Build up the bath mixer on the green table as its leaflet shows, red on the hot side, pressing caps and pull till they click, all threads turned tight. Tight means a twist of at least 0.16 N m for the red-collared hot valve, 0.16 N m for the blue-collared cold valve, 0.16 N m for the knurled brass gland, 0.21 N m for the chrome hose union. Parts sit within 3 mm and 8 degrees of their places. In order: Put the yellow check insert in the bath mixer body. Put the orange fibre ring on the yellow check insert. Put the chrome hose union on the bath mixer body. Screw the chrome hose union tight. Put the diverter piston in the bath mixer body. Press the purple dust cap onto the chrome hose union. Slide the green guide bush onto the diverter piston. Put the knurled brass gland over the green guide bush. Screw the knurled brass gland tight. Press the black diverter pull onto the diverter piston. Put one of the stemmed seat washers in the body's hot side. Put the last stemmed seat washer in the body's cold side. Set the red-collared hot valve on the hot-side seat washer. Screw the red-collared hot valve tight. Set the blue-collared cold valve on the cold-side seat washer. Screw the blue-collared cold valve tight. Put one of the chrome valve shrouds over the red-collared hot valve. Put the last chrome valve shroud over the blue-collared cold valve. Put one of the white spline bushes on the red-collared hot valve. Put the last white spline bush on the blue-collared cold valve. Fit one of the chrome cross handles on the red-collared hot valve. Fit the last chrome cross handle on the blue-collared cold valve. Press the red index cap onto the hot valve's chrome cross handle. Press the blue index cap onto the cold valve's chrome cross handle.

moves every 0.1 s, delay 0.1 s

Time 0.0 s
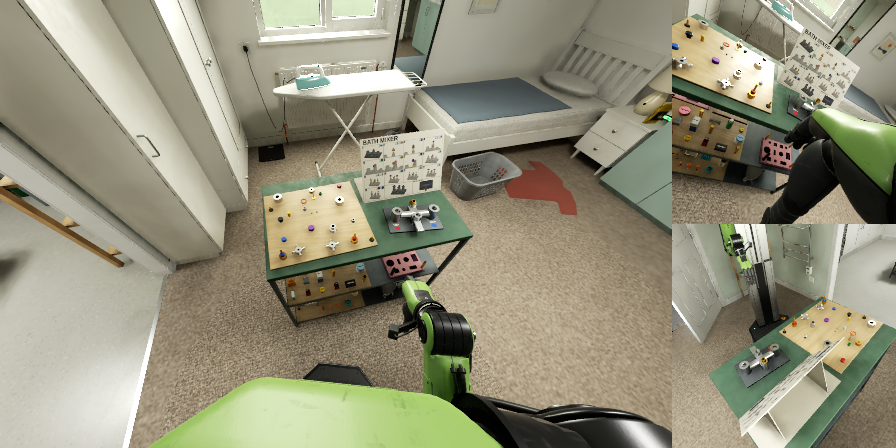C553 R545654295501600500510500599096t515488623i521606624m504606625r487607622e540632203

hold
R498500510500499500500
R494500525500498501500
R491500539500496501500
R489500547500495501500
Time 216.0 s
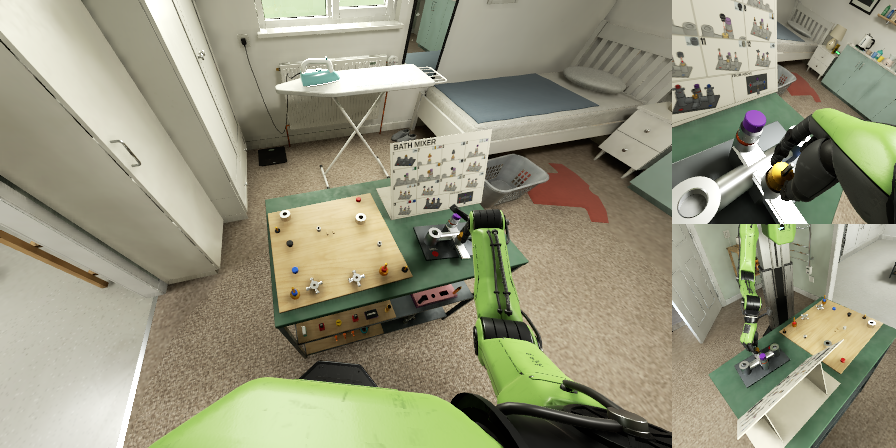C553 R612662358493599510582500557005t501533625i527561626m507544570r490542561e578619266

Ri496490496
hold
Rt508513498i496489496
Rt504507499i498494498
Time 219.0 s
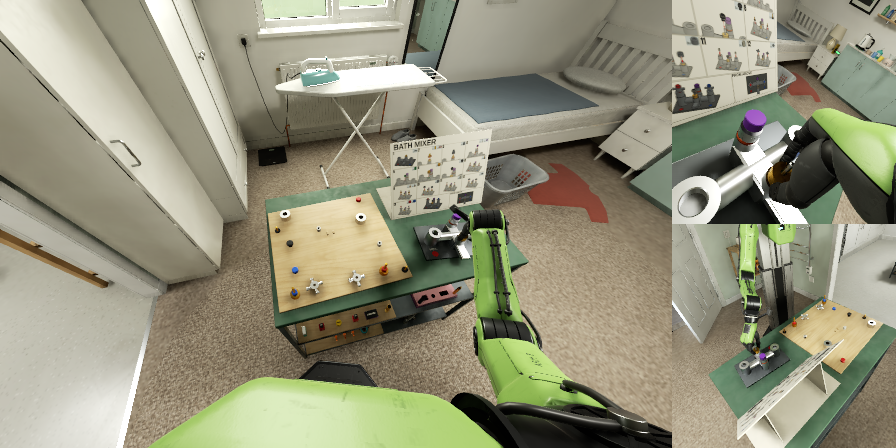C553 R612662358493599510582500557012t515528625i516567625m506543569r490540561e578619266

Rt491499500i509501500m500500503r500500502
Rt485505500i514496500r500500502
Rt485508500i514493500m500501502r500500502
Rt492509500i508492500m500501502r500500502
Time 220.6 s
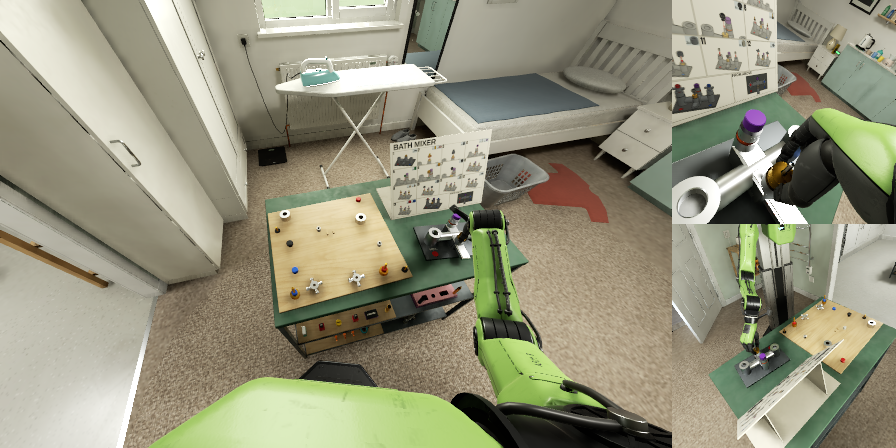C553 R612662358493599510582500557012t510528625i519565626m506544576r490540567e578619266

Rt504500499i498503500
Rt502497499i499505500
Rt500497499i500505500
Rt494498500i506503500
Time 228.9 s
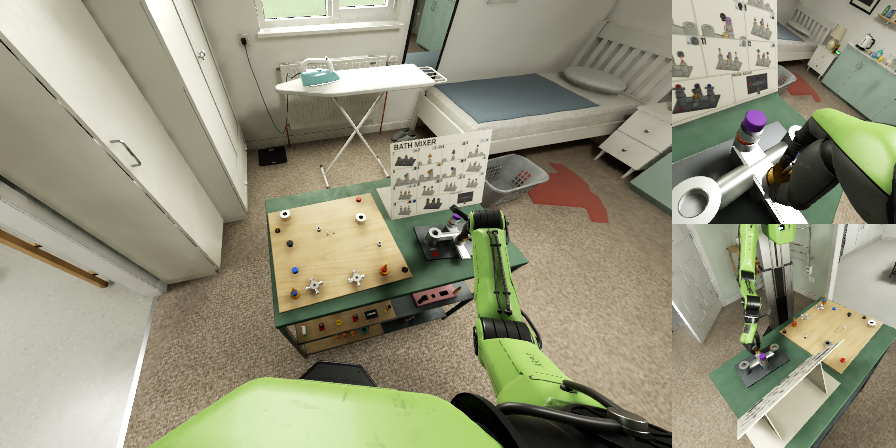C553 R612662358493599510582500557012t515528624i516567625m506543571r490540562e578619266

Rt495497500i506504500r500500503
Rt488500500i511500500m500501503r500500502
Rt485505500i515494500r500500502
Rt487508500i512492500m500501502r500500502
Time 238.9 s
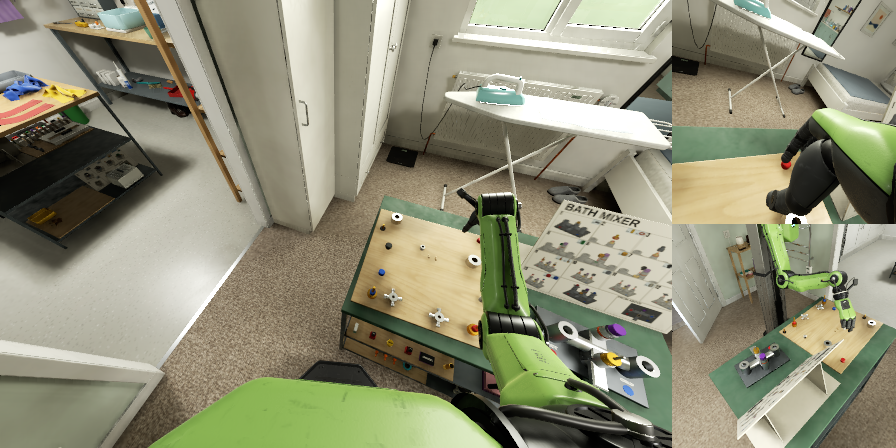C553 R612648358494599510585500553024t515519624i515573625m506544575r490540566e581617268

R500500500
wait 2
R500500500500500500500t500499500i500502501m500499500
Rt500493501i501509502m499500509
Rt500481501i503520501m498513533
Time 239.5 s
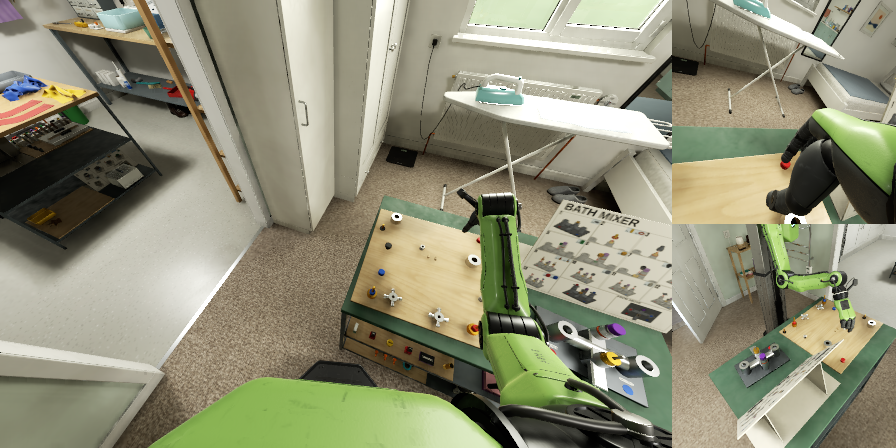C553 R612648358494599510585500553025t515519624i515575626m506544575r490540566e581617268

Rt501475500i506526499m498542547
Rt501476497m500554539
Ri506513497m502547518
Rt500493498m502527502
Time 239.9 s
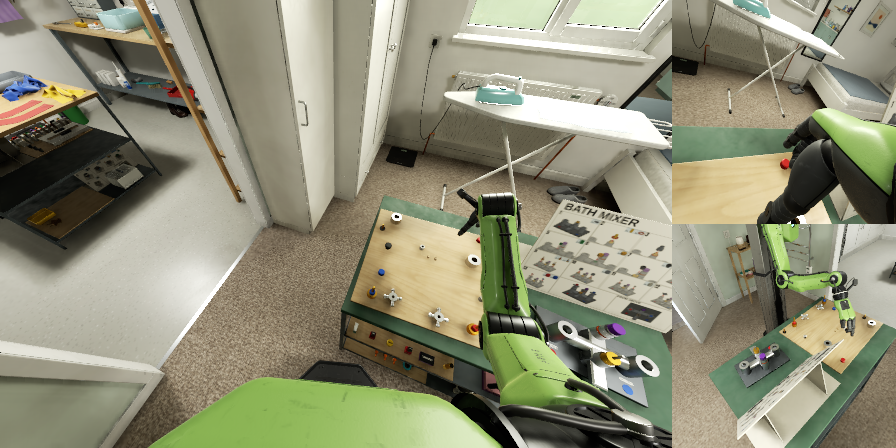C553 R612648358494599510585500553080t515495625i520601626m504578623r490540566e581617268

Ri502503499m501512499
hold
hold
R483505499499493499500t500510501i500495500m500494500
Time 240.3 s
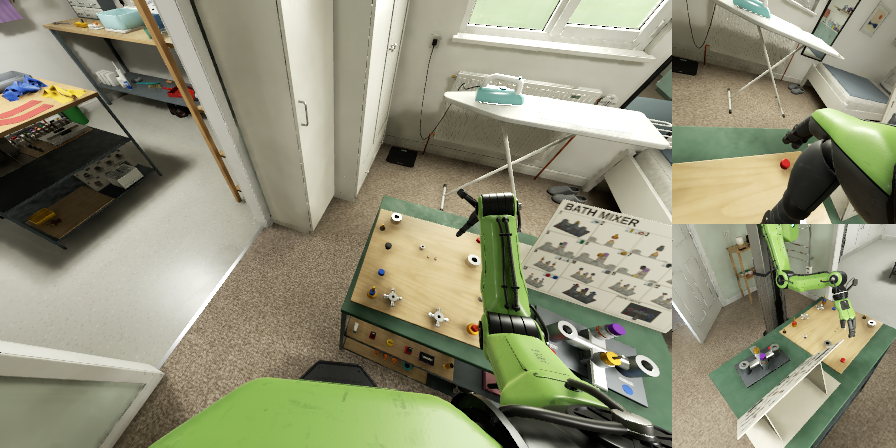C553 R612648358494599510585500553096t515488623i523604625m506606625r490540566e581617268

R467510499498487499500t500517501i500488500m500488500
R456514499498483499500t500516501i500489500m500488500
R454514500498481498500t500513500m500488500
R453516500498480498500t500514500i501492499m500488500
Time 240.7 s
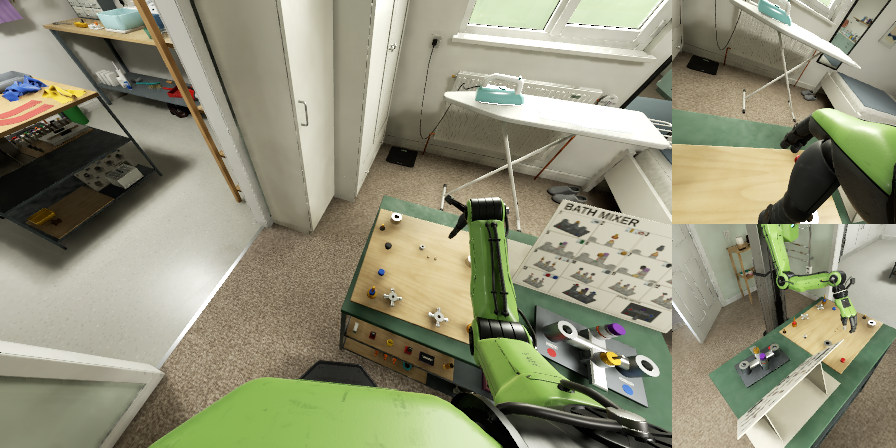C553 R601651358494600508576500565076t515503624i523592626m506595625r490540566e576621266

R454515500499480498500t500514500i500488500m500488500
R453515500499481498500t500512500i500488500m500488500
R453515500498481498500t500503500i500488500m500488500
R452515500498480498500t500501500i500495500m500495500
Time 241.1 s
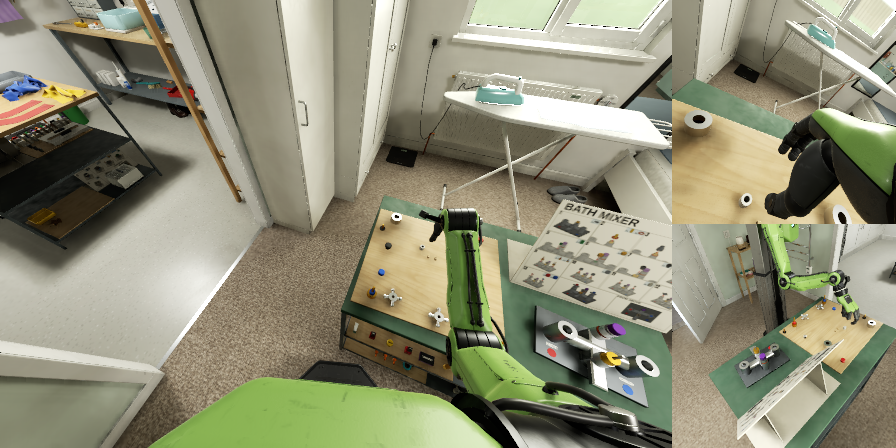C553 R583657357495600504555500584048t515518624i523581625m506581625r490540566e565626263

R452515500499480498500t500501500i500495500m500496500
R453515500500481498500i500499500
R454514499500481498500t501511498i500494499m500494498r500501498
R456513499499483498500t500502500i500498500m500499500r500500499
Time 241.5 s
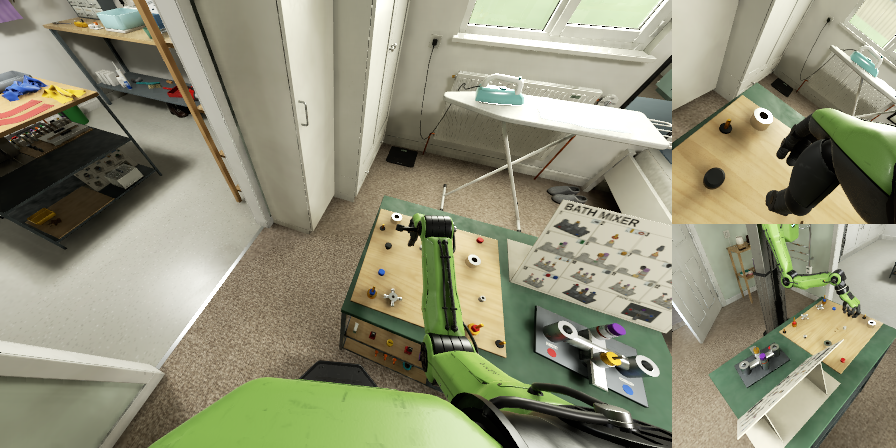C553 R564663357498600501529500596039t515520624i524574625m506574625r490540566e553630261

R462512499499485499500t500509498i500495499m500495499r500500498
R477507500500491499500t499496501i500501500m500502501r500500501
hold
hold
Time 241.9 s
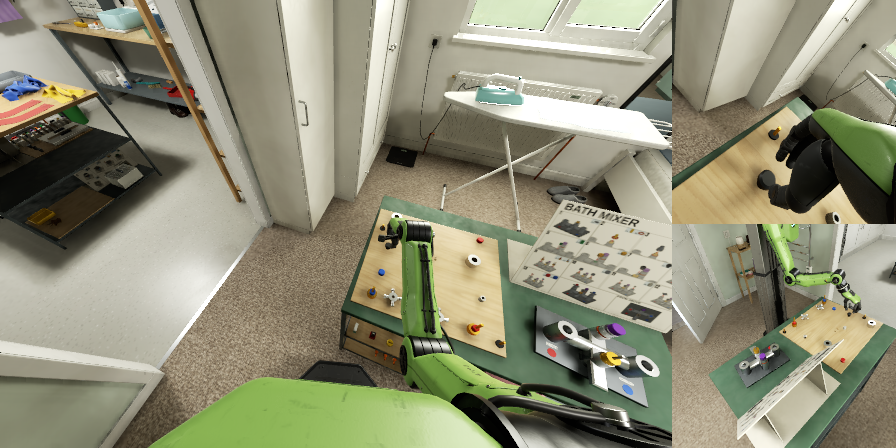C553 R550668357500600500509500600028t515527623i524570625m506570624r490540565e544631261

R499500500
hold
Rt500499500
hold
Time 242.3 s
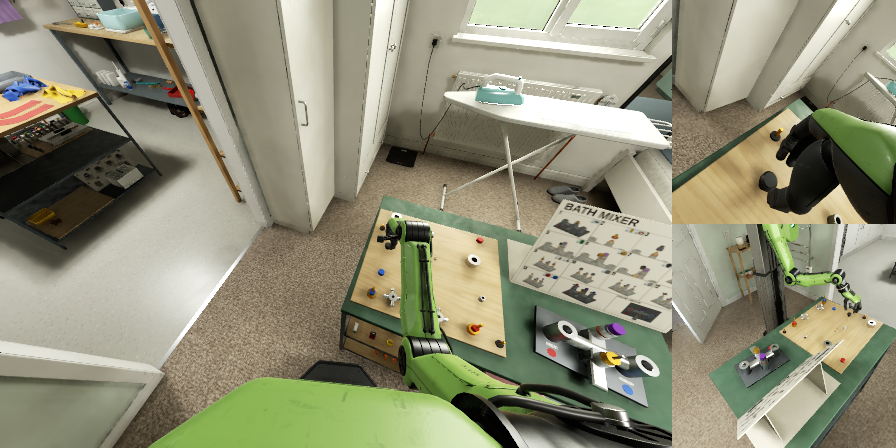C553 R549668357500600500509500600035t515522624i524572625m506573625r490540566e543631261

R500501500
hold
R499500500
hold
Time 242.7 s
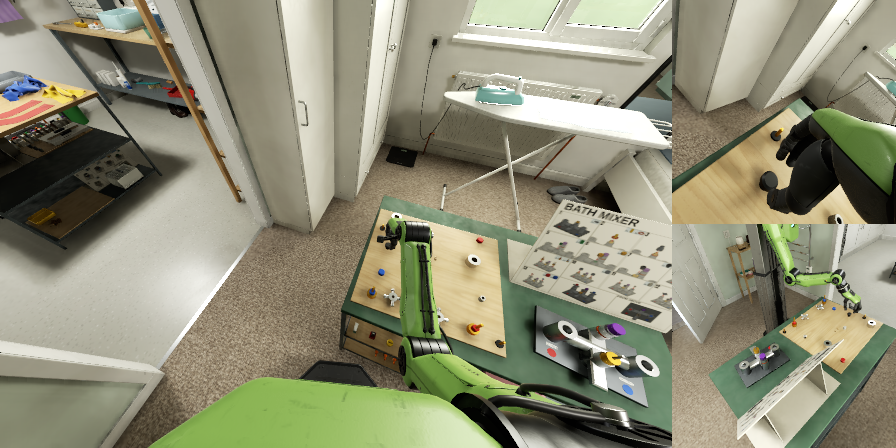C553 R549668357500600500509500600036t515521624i524572625m506573625r490540566e543631261

hold
R500509500
R500517500
R500520500
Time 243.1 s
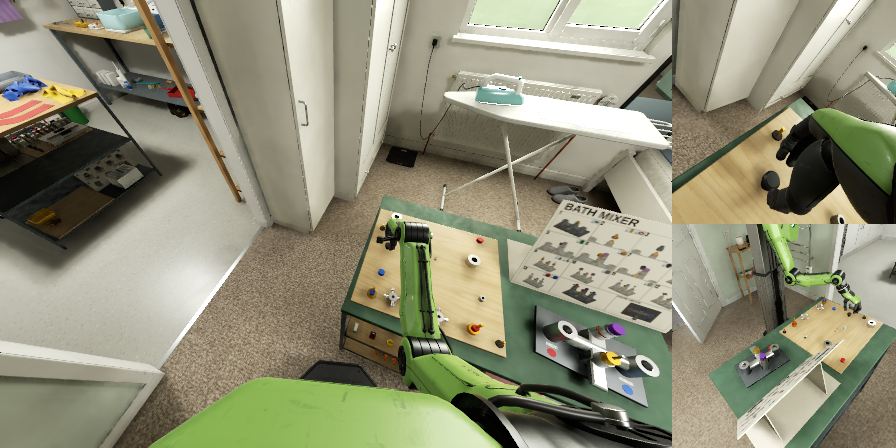C553 R549672357500600500509500600036t515521624i524572625m506573625r490540566e543631260

R500517500500500500500
R500510500
R500504500
hold
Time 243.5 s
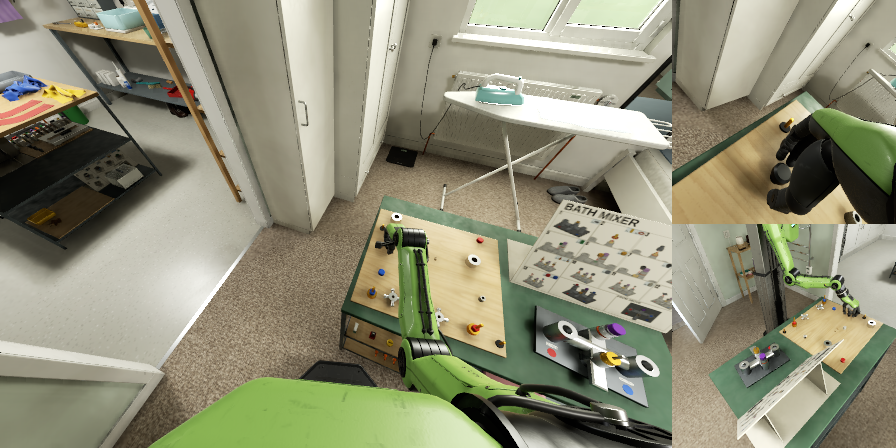C553 R549676357500600500509500600036t515521624i524572625m506573625r490540566e543631260

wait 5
R501499500
hold
hold
hold
Rt500505500i500497500m500495500
hold
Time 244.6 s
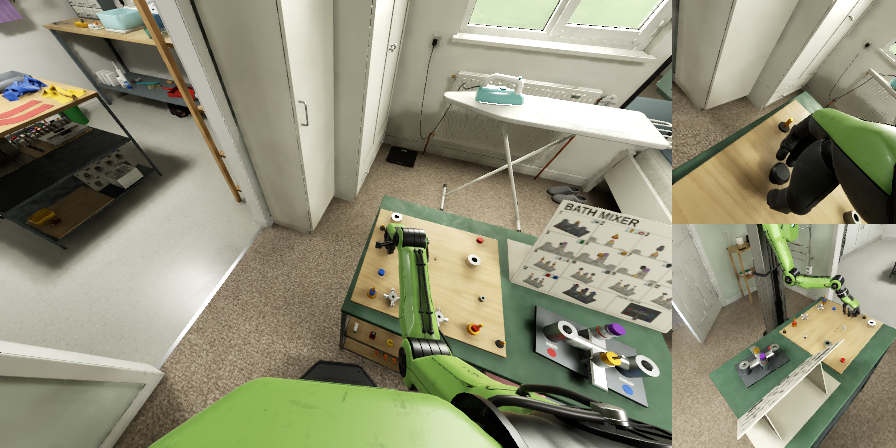C553 R549676357500600500509500600036t515521624i524572625m506573625r490540566e543631260

Rt500505500
Rt500504500i500497500m500495500
Rt500504500m500495500
Rt500504500i500497500
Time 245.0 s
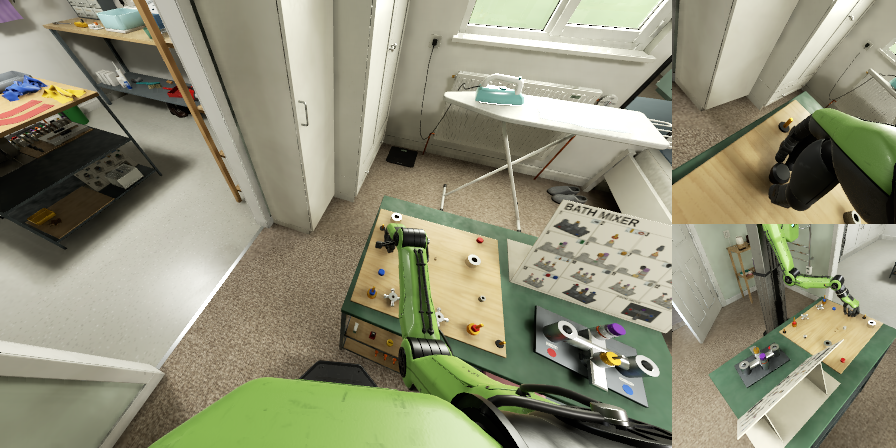C553 R549676357500600500509500600023t515528624i524568625m506565625r490540566e543631260

Rt500504500i500497500m500495500
Rt500499500i500497501m500498500
Rt500499500i500497501m500501500
Ri500496500
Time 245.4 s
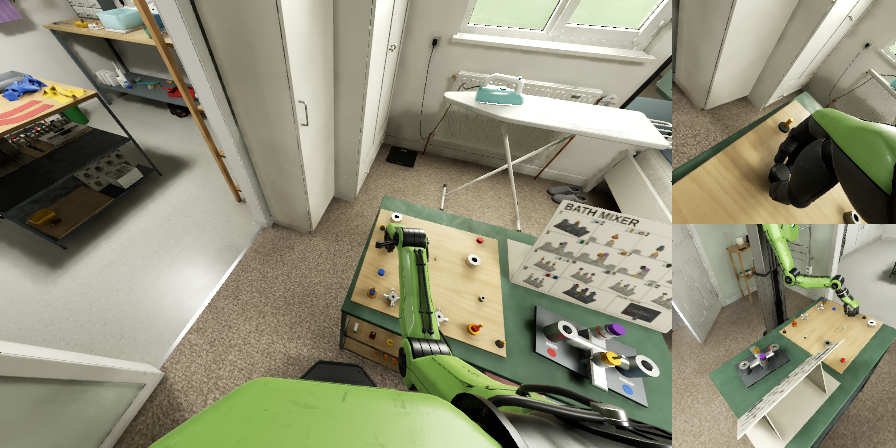C553 R549676357500600500509500600021t515528625i524565626m506563626r490540566e543631260

Ri500494500m500501500
Rt501510498i499495499m500495499r500500499
Rt502517495i499494497m500492497r500500497
Rt502517495i499494497m500492497
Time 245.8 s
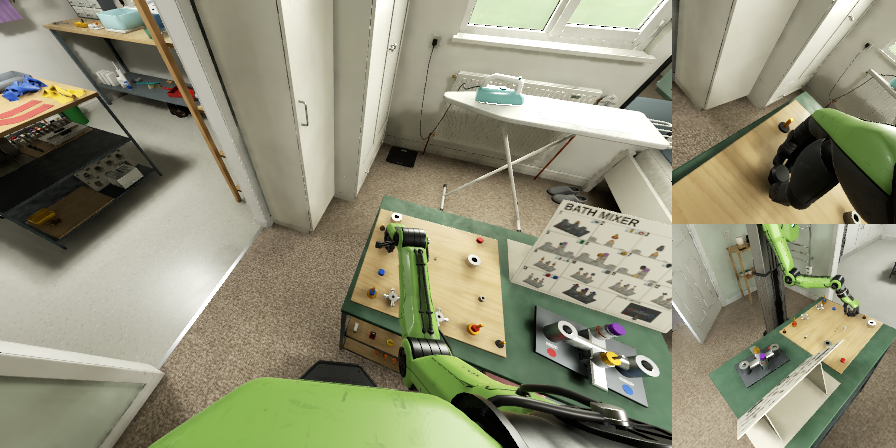C553 R549676357500600500509500600019t515529625i524563626m506562625r490540566e543631260

Rt502517495i499491497m500492497r500500497
Rt502518495i498489497m499491497r500500497
hold
Rt502518494r500500497
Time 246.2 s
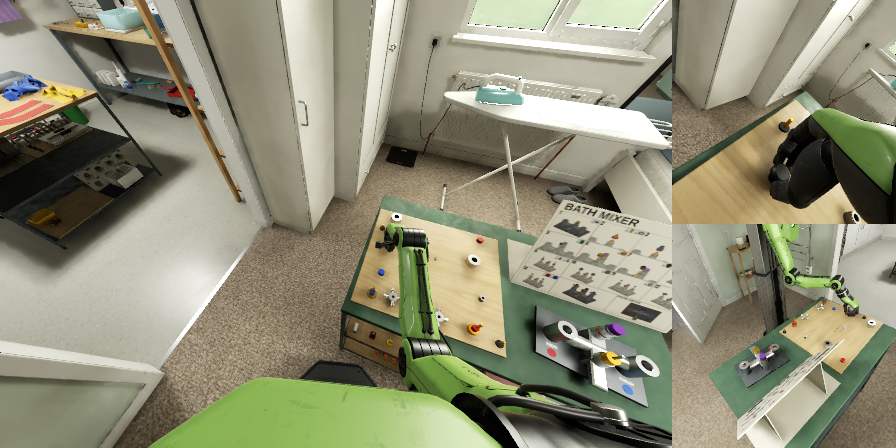C553 R549676357500600500509500600017t515530624i524563625m506561625r490540562e543631260

Rm500492497r500500497
R500492499
R502478499500501500500r500501497
R512468499500504500500
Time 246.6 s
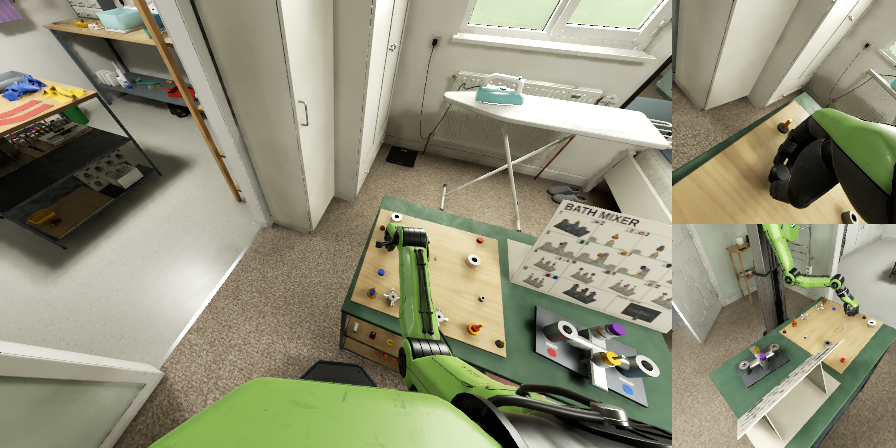C553 R549674357500600500509500600017t515530624i524563625m506561625r490540558e543631260

R528467498500510500500
R541473496500514500500r500501499
R549481496500517500500
R551486495499518500500r500502499
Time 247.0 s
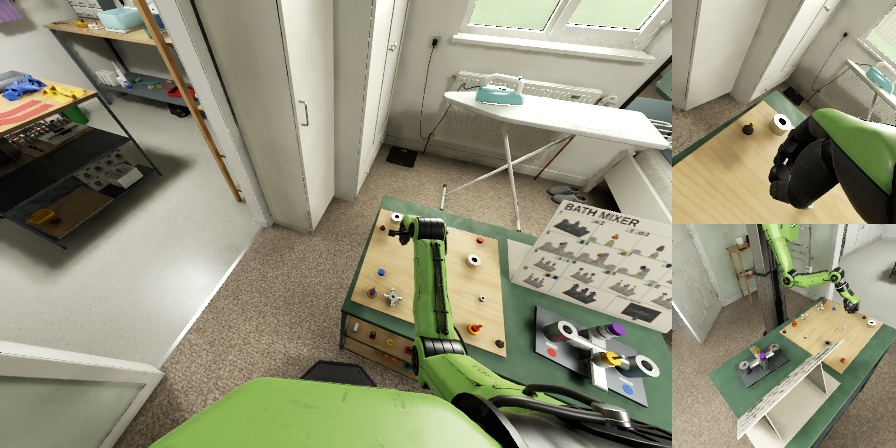C553 R561662356500600500524500597017t515530624i524563626m506561625r490542556e550631260

R551487495499518500500
R550488495500518500500
R549488495500518500500
R549488495500518500500
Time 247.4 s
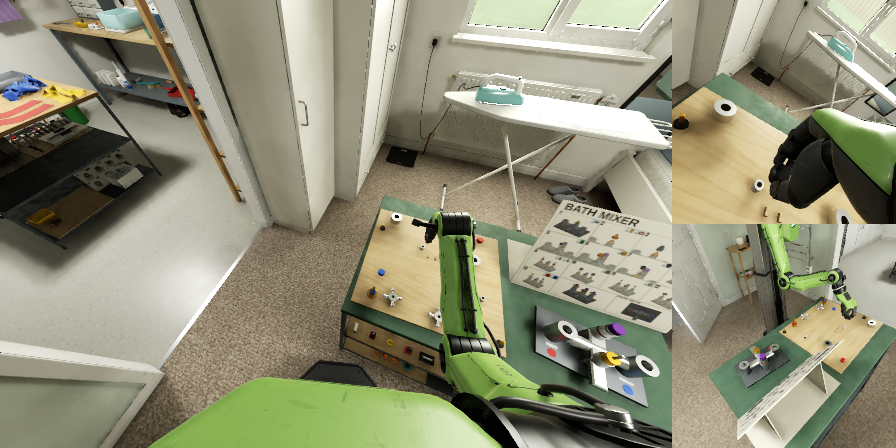C553 R582657354500600500548500588017t515530624i524563626m506561625r490544555e563628261

R549488496500518500500
R548488495500518500500
R547487495500518500500
R545489494500517500500
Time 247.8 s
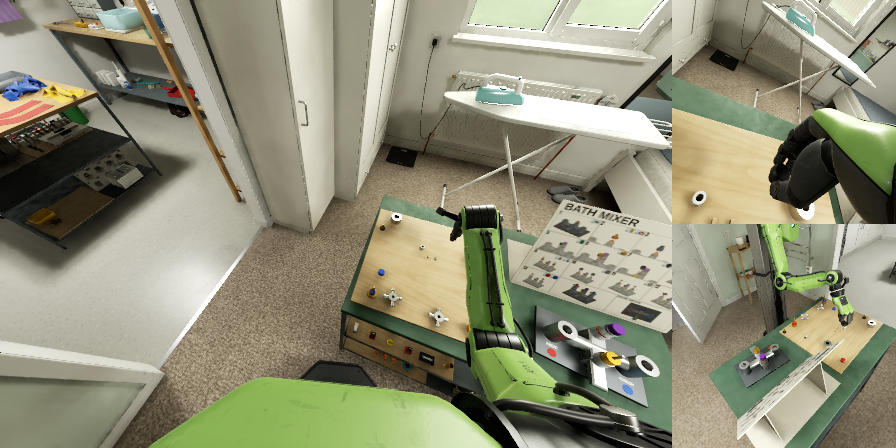C553 R601652352500600500569500572017t515530624i524563625m506561625r490544555e575623262

R540490495500515500500
R528493496500511500500
R514496498
hold
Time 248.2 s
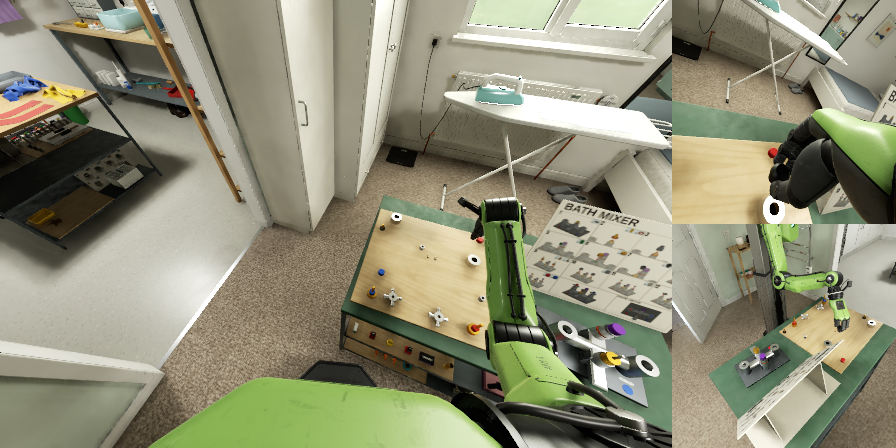C553 R615649350500600500582500557017t515530624i524563625m506561625r490544555e583617264

R500499499
hold
B500500497
B500500488
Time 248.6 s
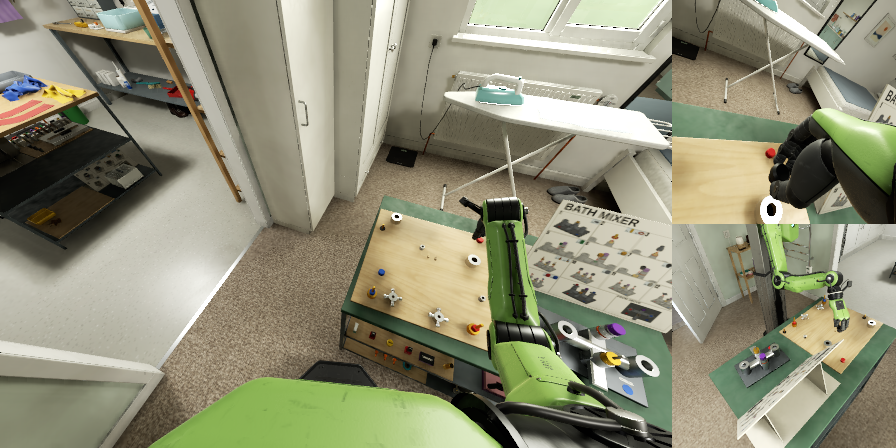C553 R615648350500600500582500557017t515530624i524563625m506561625r490544555e583617264

R500500500 B500500473
R501500499500500500500 B500500458
B500500445
R501500499t501518494m500492496 B500500435
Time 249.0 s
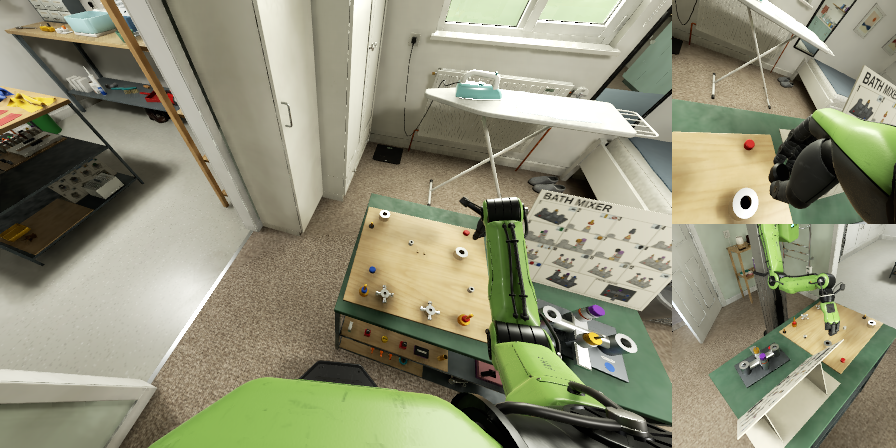C553 R616648350500600500582500557017t515530624i524563626m506561625r490544555e583617265

R500500499 B500500427
B500500423
B500500422
B500500423
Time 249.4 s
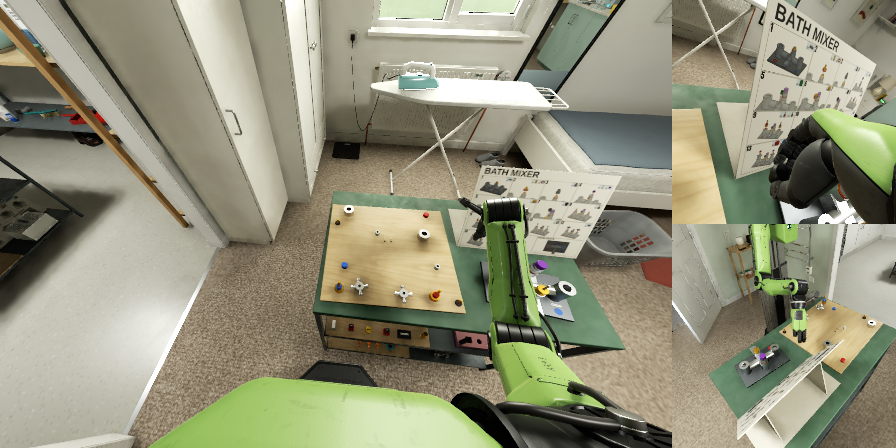C553 R615648350500600500582500557017t515530624i524563625m506561625r490544555e582617266

B500500427
B500500434
B500500444
B500500456
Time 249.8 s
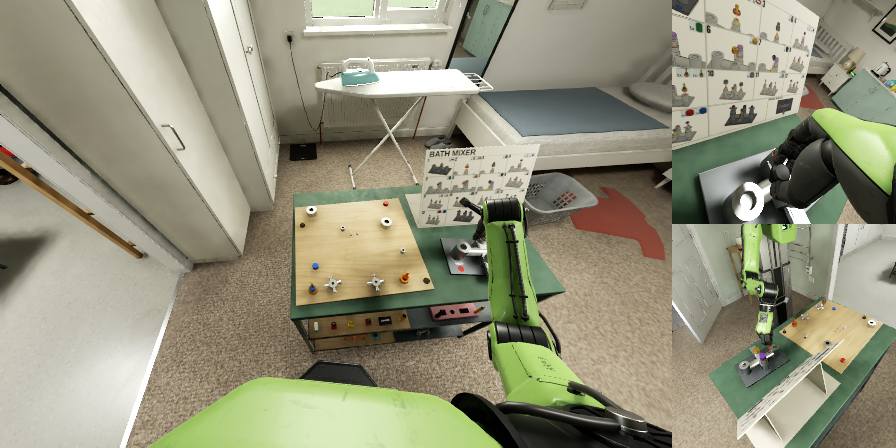C553 R615649350500600500582500557017t515530624i524563625m506561625r490544555e582617266

B500500470
R499499501 B500500485
hold
R499500501
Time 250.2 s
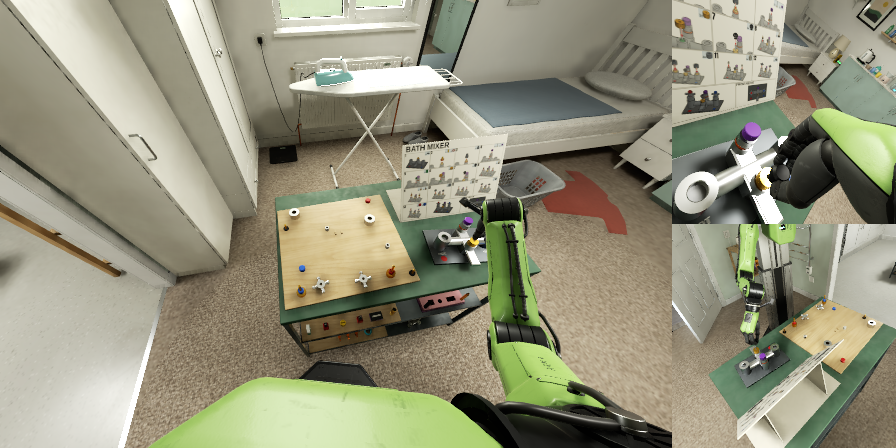C553 R615648350500600500582500557017t515530624i524563625m506561625r490544555e583617264

hold
hold
hold
R507500502500502500500
